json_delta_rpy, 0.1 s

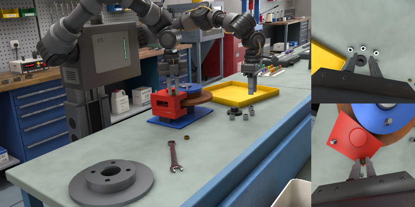R 469 3 148, 0 0 -100, 65 76 0, 16. L 683 268 112, 0 0 -100, 14 -99 0, 34. Base. Camera 1211 -940 459, -64 71 -29, 76 65 -7

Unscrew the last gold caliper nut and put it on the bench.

{"right": {"rotation": {"roll": 0.1, "pitch": 0.2, "yaw": 8.8}, "grip": 0.08}}
